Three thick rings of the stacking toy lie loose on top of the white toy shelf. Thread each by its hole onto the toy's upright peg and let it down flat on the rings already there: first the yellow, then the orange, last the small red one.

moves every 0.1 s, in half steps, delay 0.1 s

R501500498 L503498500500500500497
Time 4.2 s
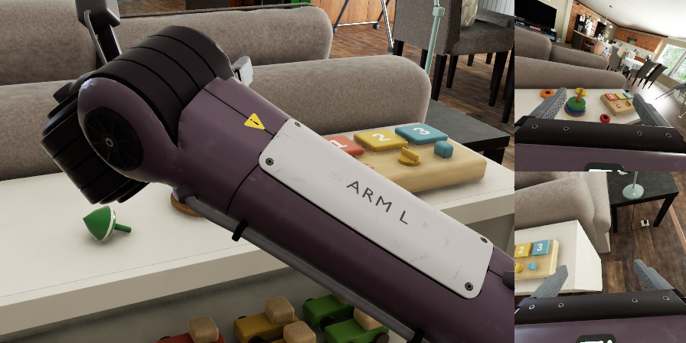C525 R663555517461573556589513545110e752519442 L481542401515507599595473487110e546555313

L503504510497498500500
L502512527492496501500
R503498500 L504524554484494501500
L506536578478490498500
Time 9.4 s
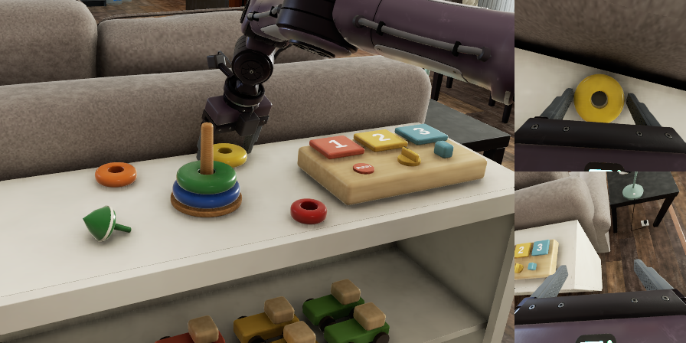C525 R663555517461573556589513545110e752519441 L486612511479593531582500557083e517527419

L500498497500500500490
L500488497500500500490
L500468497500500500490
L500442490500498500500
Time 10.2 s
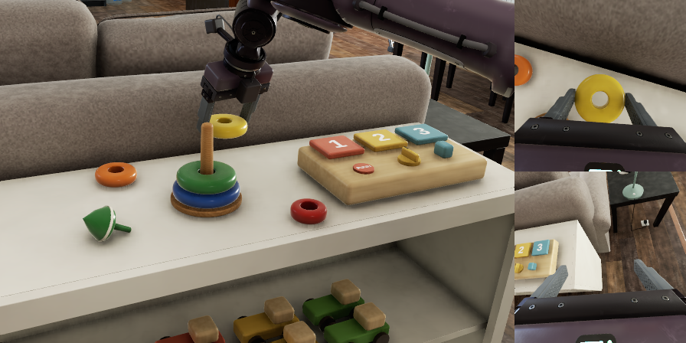C525 R663555517461573556589513545110e752519441 L485593505477592530579500561081e515519413

L489428426500492500500e482466435
L490434419498492499500e483476431
L489440413498492499500
L489450410500492500500e488484425
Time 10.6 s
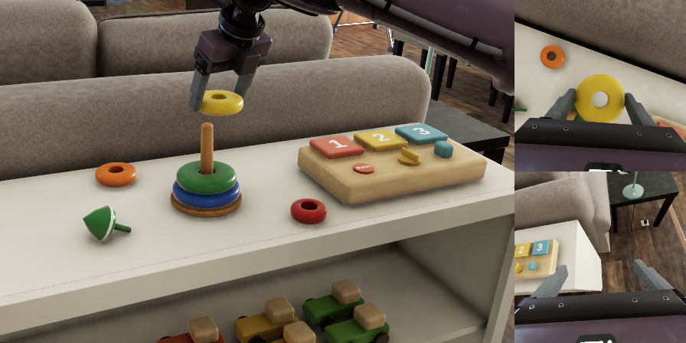C525 R663555517461573556589513545110e752519441 L483576486475593529575500566081e509511393

L489462410500492500500e490490424
L490486424498494499500e493504441
R501500498 L494512449498496499500e494512462
L497518478
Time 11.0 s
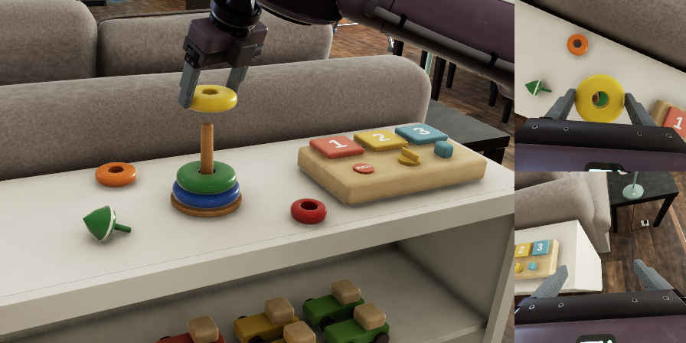C525 R663555517461573556589513545110e752519441 L481572471474593527572500569081e508510381

L501508493
hold
hold
L501500498
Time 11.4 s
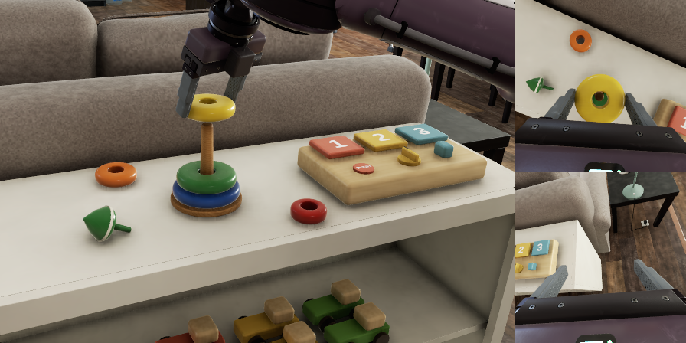C525 R663556517461573556589513545110e752519441 L481574470474593527572500570081e507511378

L498510499
L498522499
L498528499
L501534498
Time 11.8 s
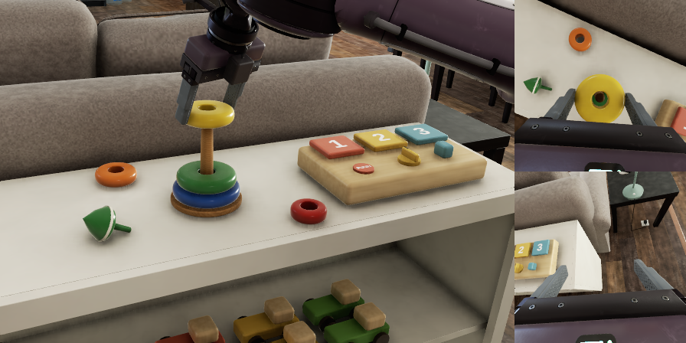C525 R663556517461573556589513545110e752519441 L480578470474593527572500570081e507512378

L501544498
L501556498
L501562498
L501560498
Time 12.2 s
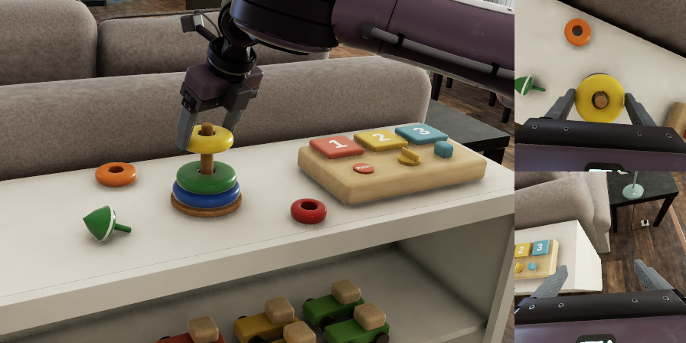C525 R663555517461573556589513545110e752519441 L480589470474593527572500570081e506516378

L501544498
L502528497
L502512497
hold
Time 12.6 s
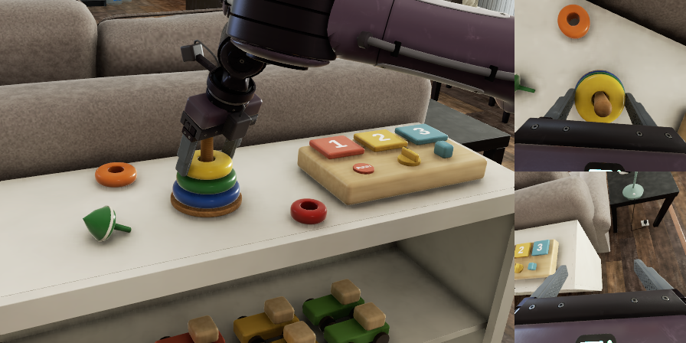C525 R663555517461573556589513545110e752519441 L480598469474593527572500570081e505519378

hold
L501500498500500500512
hold
hold
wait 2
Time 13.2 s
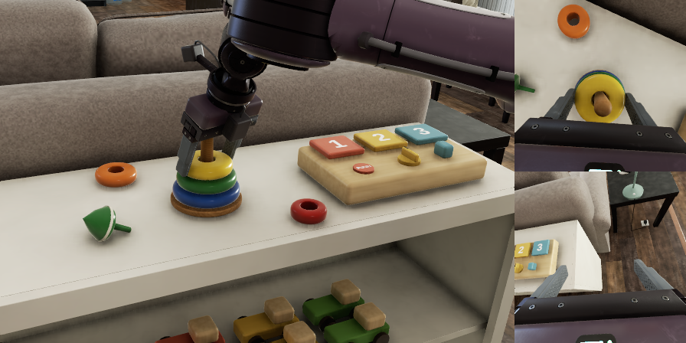C525 R663556517461573556589513545110e752519441 L480598469474593527572500570086e505520378

L500498500
L500494500
L501480498
L494464501500498500500
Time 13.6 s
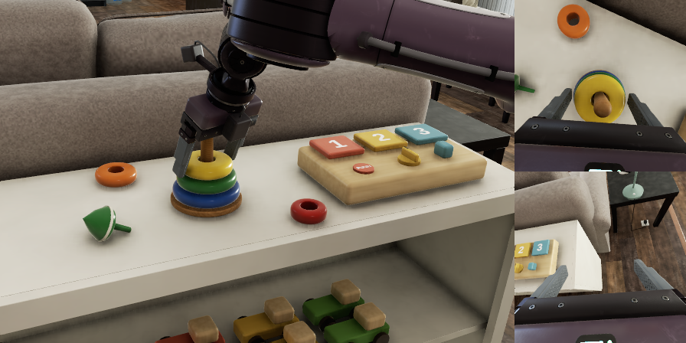C525 R663556517461573556589513545110e752519441 L480597470474593527572500570093e505519378

L467462513502496501500e504482524
L438470525502494501500e507478541
L419484533502492501500
L409498536500492503500
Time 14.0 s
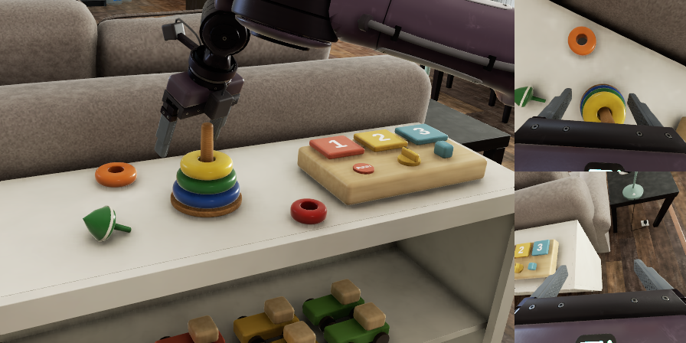C525 R663555517461573556589513545110e752519441 L468590475472592527569500573093e506516385

L408506537500492503500
L411512537502492501500
L420522532502492501500
L429532526500492503500
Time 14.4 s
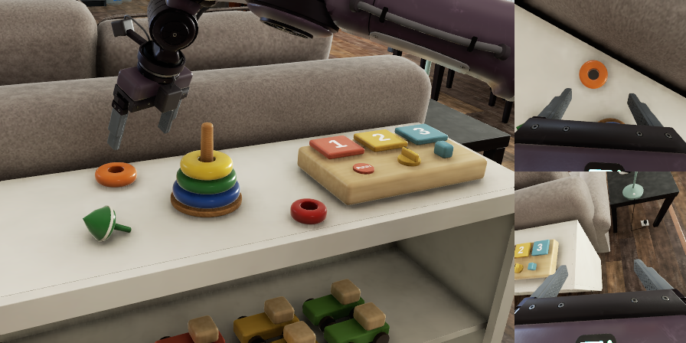C525 R663556517461573556589513545110e752519441 L448594483470592525564500577093e510519403

L450536519
L473536512503496502500
L489524501
L497508498
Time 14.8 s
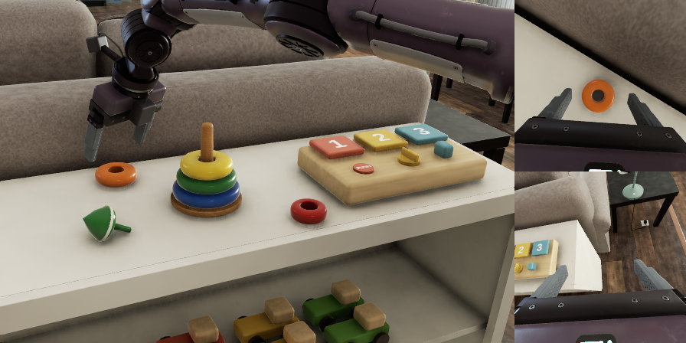C525 R663556517461573556589513545110e752519441 L441601486469592525562500579093e514525414

hold
hold
L502500497
hold
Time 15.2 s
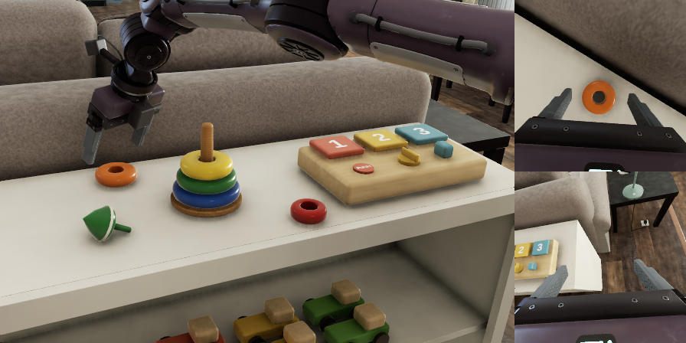C525 R663556517461573556589513545110e753519441 L441601486468591525562500579093e514526414

L502502497
L503514500
L503526500
L503534500
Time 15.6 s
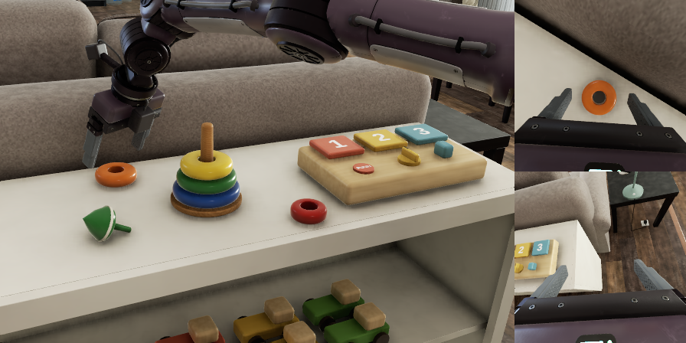C525 R663555517461573556589513545110e752519441 L441605486468592525562500579093e514528415

L502536497
L502530497500500500500
L502520497
L502508497
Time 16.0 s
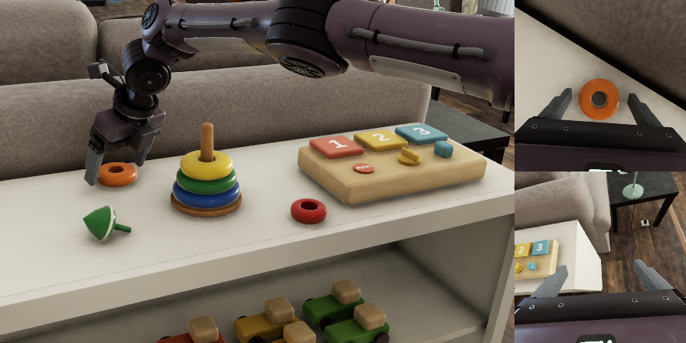C525 R663555517461573556589513545110e752519441 L441611486469592525562500579093e514531415

hold
hold
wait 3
L504498498
hold
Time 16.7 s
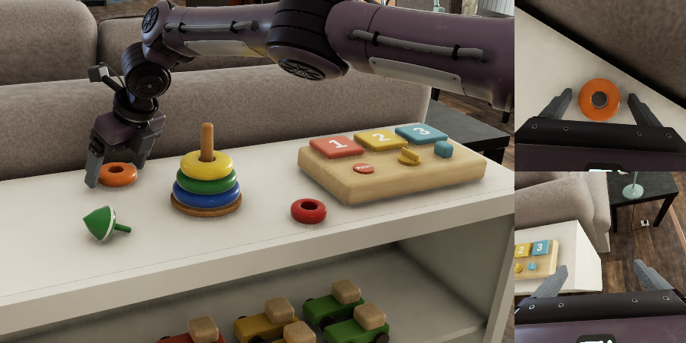C525 R663555517461573556589513545110e752519441 L441612486468592525562500579093e514532416

hold
L502498497500500500460
L502498497500500500460
L502498497500500500460
hold
L504498498500500500460
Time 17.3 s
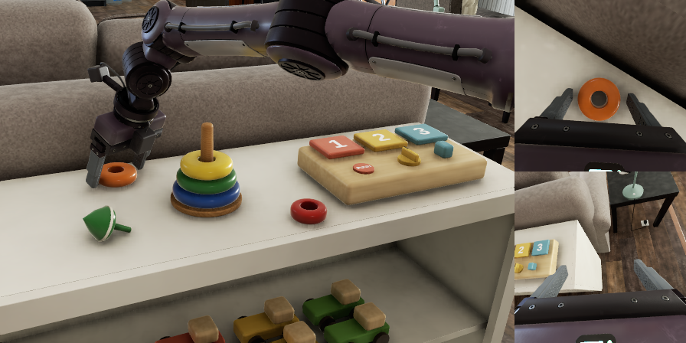C525 R663556517461573556589513545110e752519441 L441612486469592525562500579082e514532415

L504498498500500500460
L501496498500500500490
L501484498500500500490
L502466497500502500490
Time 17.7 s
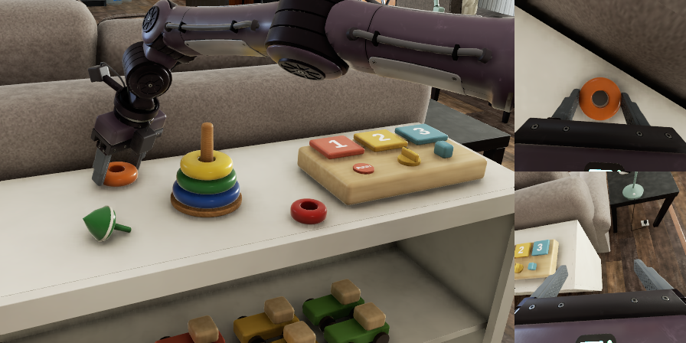C525 R663556517461573556589513545110e752519441 L441611486469592524562500579066e515531416

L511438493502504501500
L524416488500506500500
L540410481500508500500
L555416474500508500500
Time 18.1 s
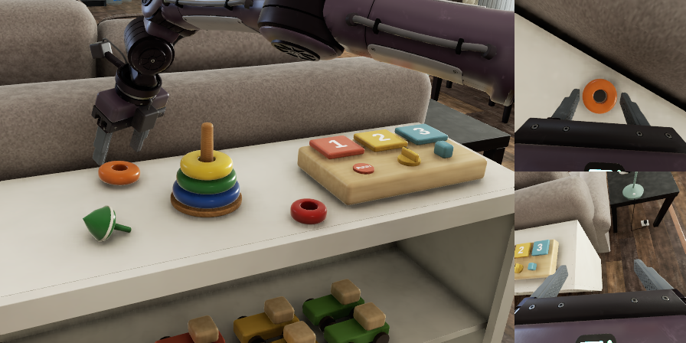C525 R663555517461573556589513545110e752519441 L443599485469591526564500577067e512524410

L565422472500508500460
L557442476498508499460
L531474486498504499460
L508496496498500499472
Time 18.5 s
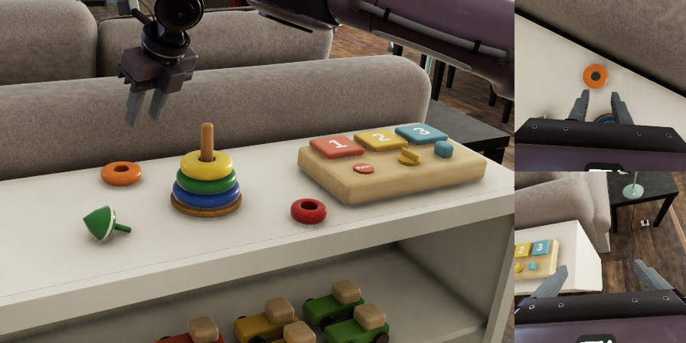C525 R663555517461573556589513545110e752519441 L456582480470591528569500573021e508514393

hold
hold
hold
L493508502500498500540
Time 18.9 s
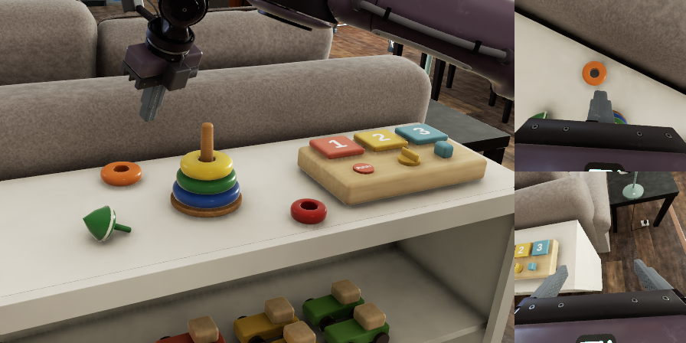C525 R663556517461573556589513545110e752519441 L456583480471592527569500573000e508514394

L484522508500496500540
L473538515500496500540
L464550520500494500540
L458556521502492501540
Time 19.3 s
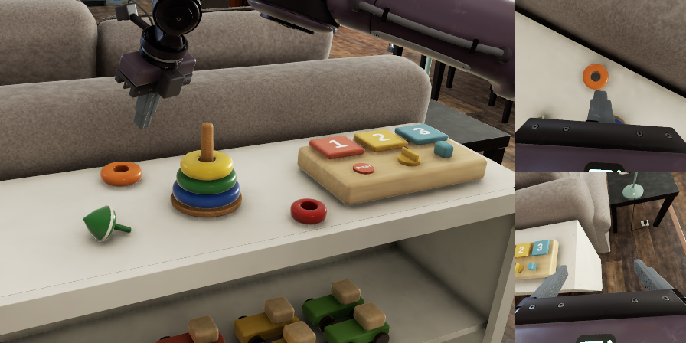C525 R663555517461573556589513545110e752519441 L452589482470592526567500575010e510518402

L461552521502492501540
L471540515502496501540
L481526511502498501540
L490510503500498500532
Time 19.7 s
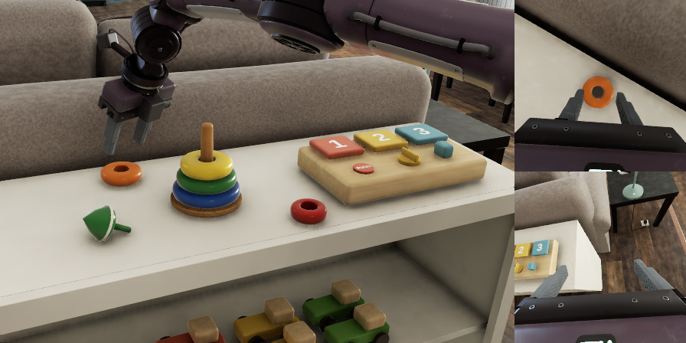C525 R663556517461573556589513545110e752519441 L444600487469592525563500577068e513525413

hold
L502498497
hold
L501500498
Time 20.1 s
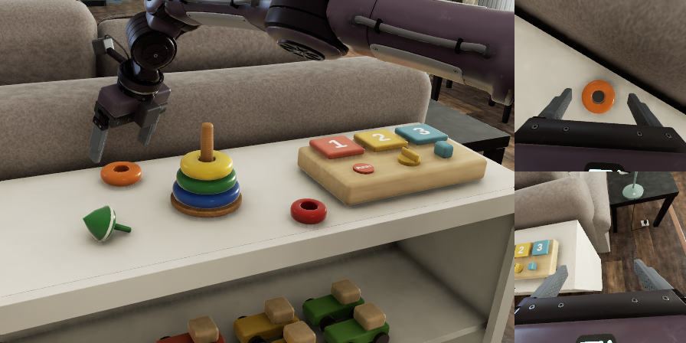C525 R663555517461573556589513545110e752519441 L443601487469592525563500578093e514526414

L501512498
L502524497
L502532497
L502536497
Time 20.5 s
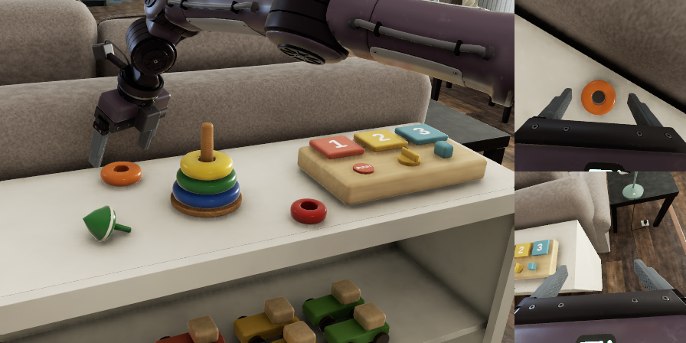C525 R663556517461573556589513545110e752519441 L443605487469592525563500578093e514529414

L501532498
L502524497
L502510497
L502502497
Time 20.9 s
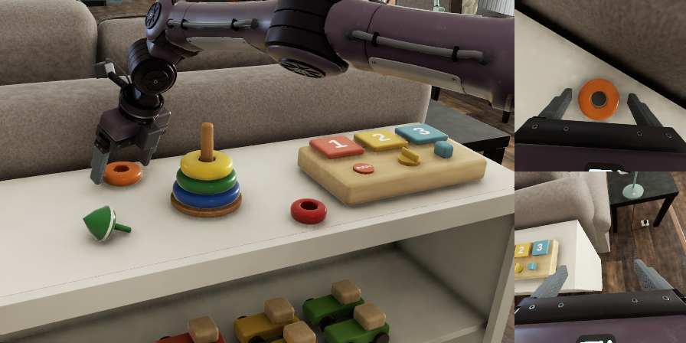C525 R663556517461573556589513545110e752519441 L443611487469592525563500578093e514531415

hold
hold
L501500496500500500460
L499500494500500500460
L499500494500500500460
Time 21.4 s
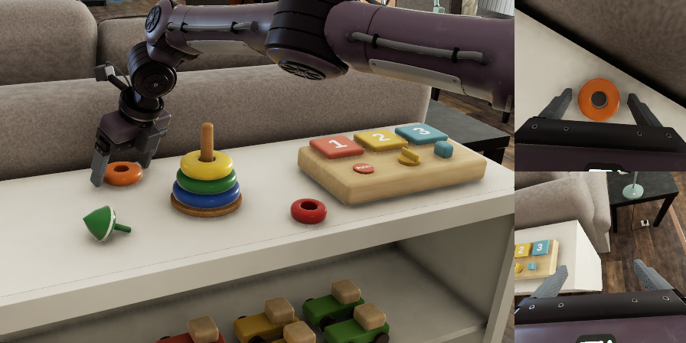C525 R663556517461573556589513545110e752519441 L443612487469592525563500578093e514532415

hold
L504498498502500501460
L504498498502500501460
L502498497500500500490
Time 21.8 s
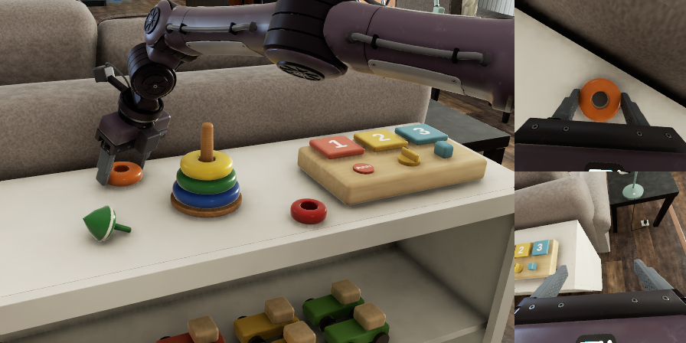C525 R663556517461573556589513545110e752519441 L443612487469592525563500578066e514532414

L501498498500500500490
L501498498500500500490
hold
hold
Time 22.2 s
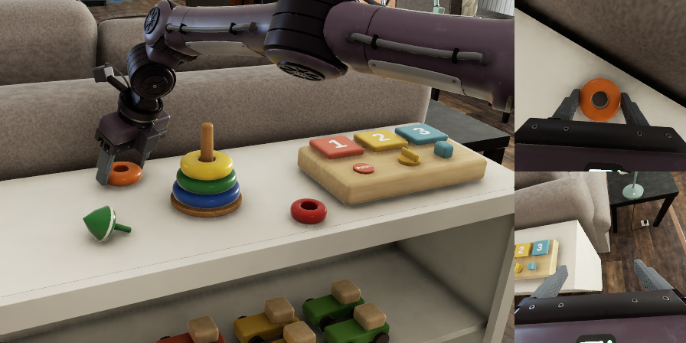C525 R663556517461573556589513545110e752519441 L443612487469592525563500578066e514532415

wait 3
L502478497
L505456496500502500500
L515432494500504500500
L525416487500506500500
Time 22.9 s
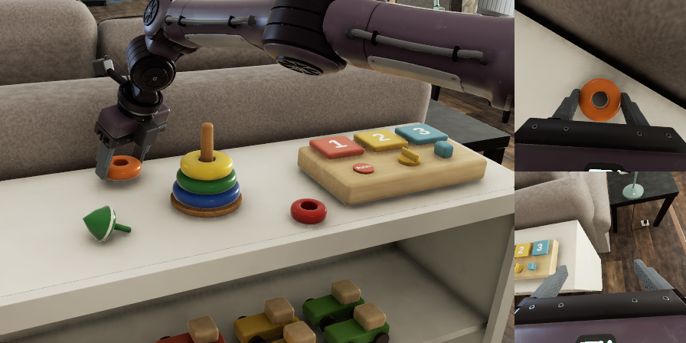C525 R663556517461573556589513545110e752519441 L443608487469592525563500577066e513529413

L542412479500508500500
L556416473500508500500
L564424469500508500500
L570430468500508497500e492466438
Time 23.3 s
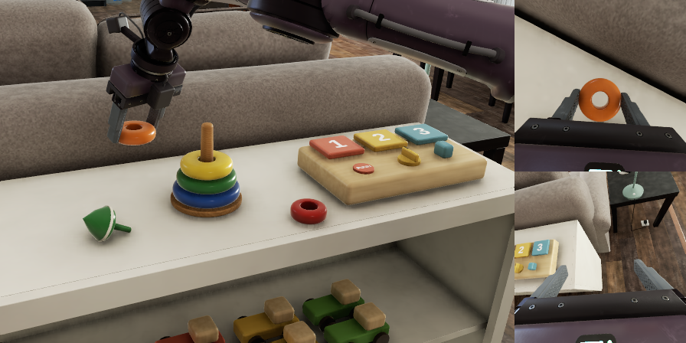C525 R663555517461573556589513545110e752519441 L451589483470591527567500574066e509518400

L575438465498508499500e495472441
L579444463498508499500e496484444
L582458462498508499500e497492445
L579472463498508499500
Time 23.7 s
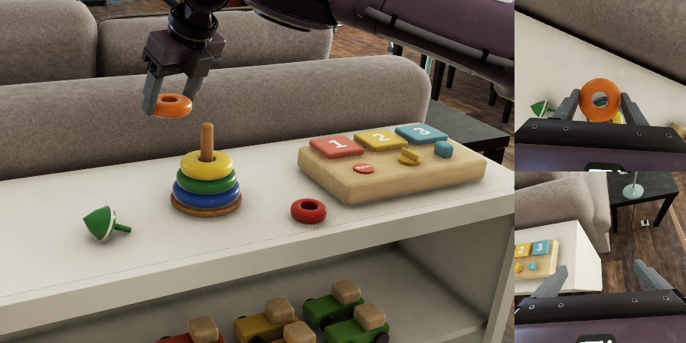C525 R663556517461573556589513545110e752519441 L467575476472591529572500570066e507512385

L560496471498506499500
L535516484
L515518494
hold
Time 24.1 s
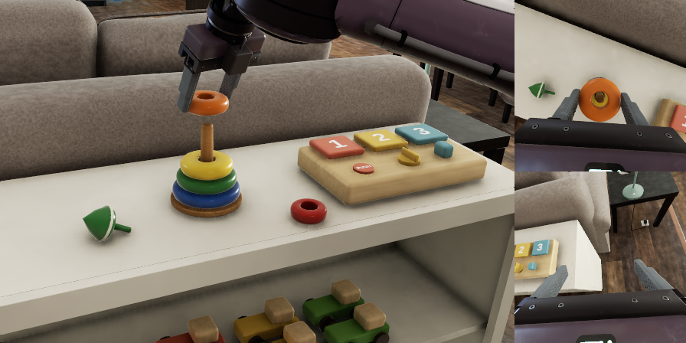C525 R663555517461573556589513545110e752519441 L480574470473592529575501566066e506514376

L502500497
hold
L501500498
L500512500
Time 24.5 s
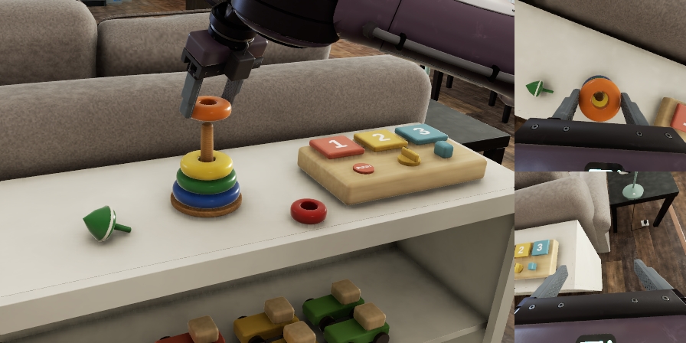C525 R663555517461573556589513545110e752519441 L481575469473592529575500566066e506514376

L500526500
L501534498
L501538498
L501548498
